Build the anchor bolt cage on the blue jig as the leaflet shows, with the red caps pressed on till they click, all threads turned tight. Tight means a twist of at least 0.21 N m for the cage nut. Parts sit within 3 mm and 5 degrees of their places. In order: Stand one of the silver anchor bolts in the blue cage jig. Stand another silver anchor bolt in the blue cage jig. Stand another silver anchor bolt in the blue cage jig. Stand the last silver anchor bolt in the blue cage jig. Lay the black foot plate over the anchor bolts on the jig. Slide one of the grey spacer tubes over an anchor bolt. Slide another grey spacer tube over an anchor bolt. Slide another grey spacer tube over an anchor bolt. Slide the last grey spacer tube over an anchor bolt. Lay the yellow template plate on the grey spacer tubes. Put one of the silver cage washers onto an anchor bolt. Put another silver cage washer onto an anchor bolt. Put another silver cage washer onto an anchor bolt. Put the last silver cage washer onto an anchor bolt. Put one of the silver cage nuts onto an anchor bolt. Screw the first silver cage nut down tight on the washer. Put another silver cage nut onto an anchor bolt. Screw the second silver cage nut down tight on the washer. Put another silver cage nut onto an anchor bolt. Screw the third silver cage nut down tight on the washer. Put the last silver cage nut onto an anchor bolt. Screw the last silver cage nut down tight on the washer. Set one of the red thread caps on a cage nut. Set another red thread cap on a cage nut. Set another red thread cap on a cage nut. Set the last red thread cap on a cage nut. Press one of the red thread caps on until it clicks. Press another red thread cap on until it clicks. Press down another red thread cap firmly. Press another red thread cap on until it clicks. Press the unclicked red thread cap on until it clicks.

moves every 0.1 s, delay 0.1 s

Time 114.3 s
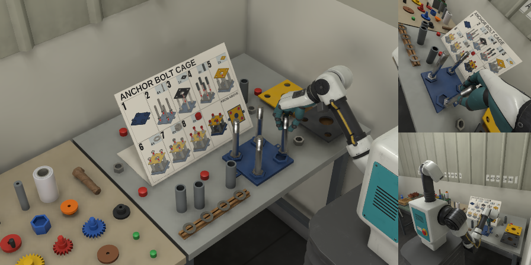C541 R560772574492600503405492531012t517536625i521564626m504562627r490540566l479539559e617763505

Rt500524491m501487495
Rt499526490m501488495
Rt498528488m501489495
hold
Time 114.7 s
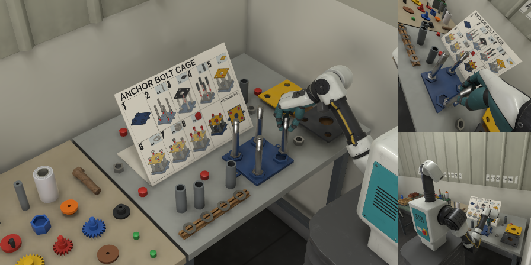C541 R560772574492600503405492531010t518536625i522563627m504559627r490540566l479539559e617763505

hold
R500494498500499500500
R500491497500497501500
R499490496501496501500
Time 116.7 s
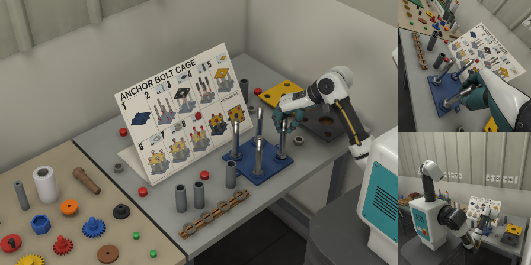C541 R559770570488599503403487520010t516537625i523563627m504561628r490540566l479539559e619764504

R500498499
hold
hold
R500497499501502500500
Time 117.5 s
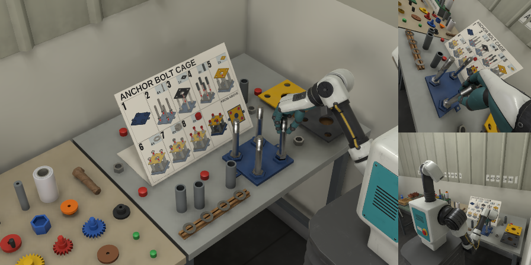C541 R559771570487599504404487525010t516537625i523563627m504561628r490540566l479539559e618764501

R500507499
R500503499501498500500
R500499499501496500500
R500498498501496500500
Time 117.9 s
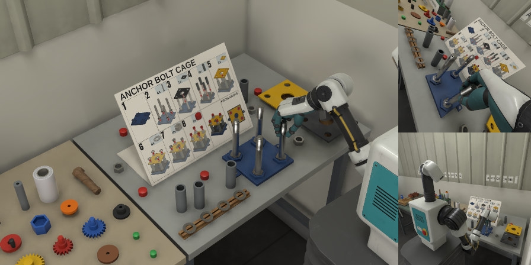C541 R559774570487599504404487525010t516537625i523563627m504561628r490540566l479539559e619765500

hold
hold
hold
R500499499t498502499i499494498m501493497
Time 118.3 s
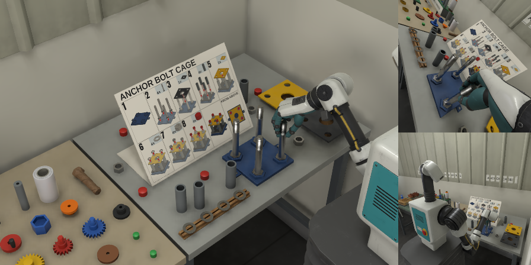C541 R559774570487599505403486521010t516537625i523563627m504561628r490540566l479539559e619765501

Rt501500500i500499500m500499500
R500498499t500499500i500503500m500502500
Rt500498500i500505500m499505500
Rt499491499i499509499m500509499
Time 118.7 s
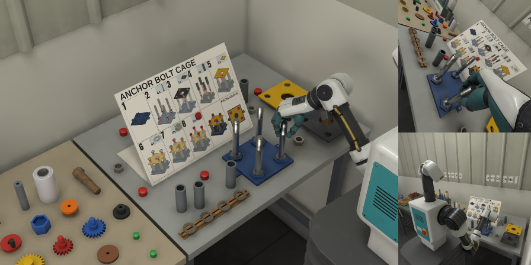C541 R559774570487599505403486521014t516534625i523564627m504562628r490540566l479539559e619765501

Rt499477498i500518498m501520497
Rt499480499i501513499m502516498
Rt500488500m502508499
Rt500497500i501500500
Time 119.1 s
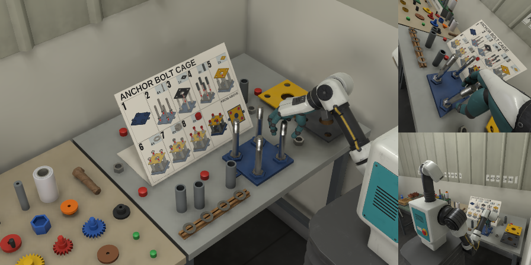C541 R559774570487599505403486521049t515516624i523580626m504580626r490540566l479539559e619765501

Rm501499500
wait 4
R499493499
R499484499
R499473499
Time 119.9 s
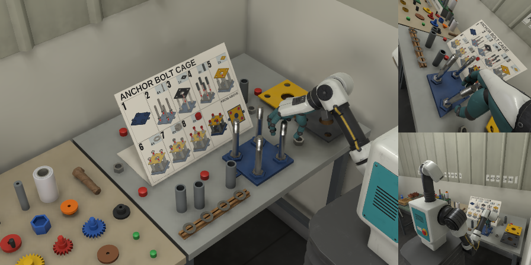C541 R559774570487599505403486521053t515513624i524581626m506581626r490540566l479539559e619765501

R500465498
R504458499
R513453501
R527461505
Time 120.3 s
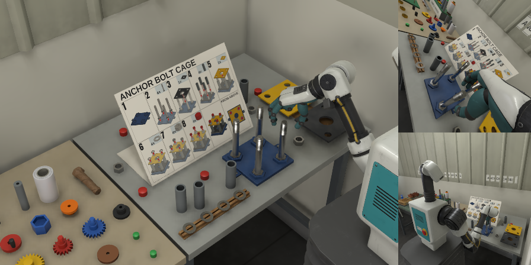C541 R560760570487599505403486521053t515513624i524581626m506581626r490540566l479539559e617761509

R543479508
R550499508
R545514506
R533522504
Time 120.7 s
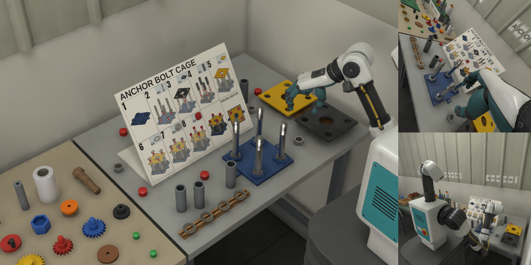C541 R573753573487599505403487521053t515513624i524581626m506581626r490540566l479539559e637759517

R521522502
R511516501
R504508500
hold
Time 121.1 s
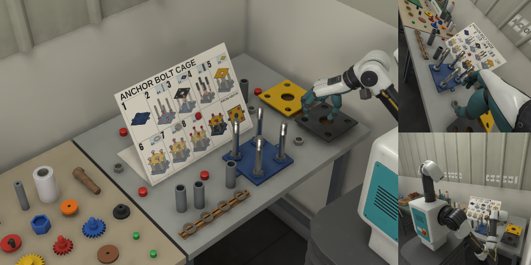C541 R583762574487599505403486521053t515513624i524581626m506581626r490540566l479539559e657757516

hold
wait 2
R499498499
R499494499e501495501
R499486499e501487501
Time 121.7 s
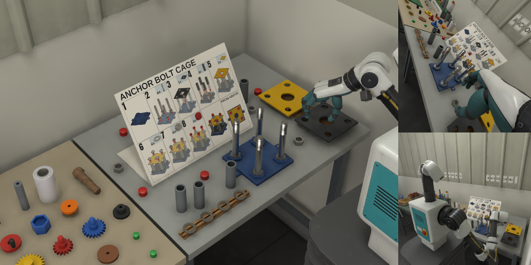C541 R584762575487599505403486521053t515513624i524581626m506581626r490540566l479539559e658757516

R499476499e501478501
R499470499e501473502
R499471499e501473501
R499475499e501475500
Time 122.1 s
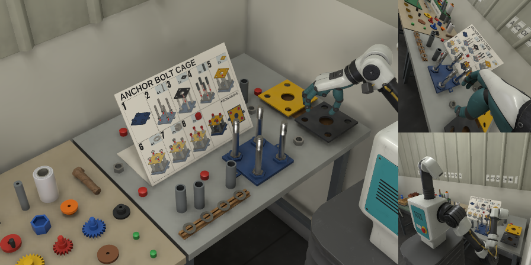C541 R584754575487599505403486521053t515513624i524581626m506581626r490540566l479539559e657751517

R499478499e501476499
R499478499e501476499
R499481499e502477497
Re502484497
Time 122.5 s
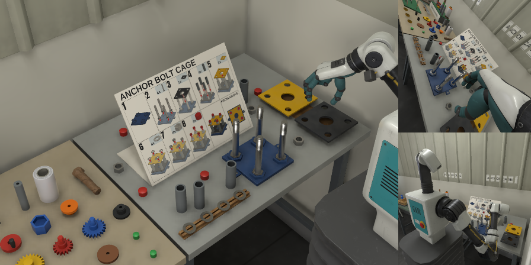C541 R583745575487599505403486521053t515513624i524581626m506581626r490540566l479539559e656742517

hold
R499500498
hold
hold
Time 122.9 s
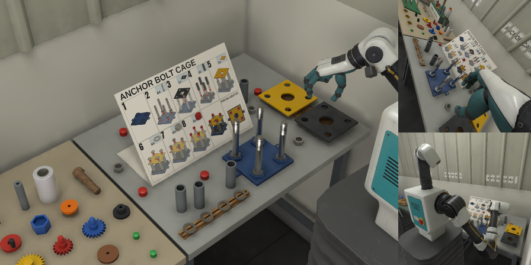C541 R583743575487599505403486521053t515513624i524581626m506581626r490540566l479539559e656738515

hold
B499500502
B497502510
B494504523
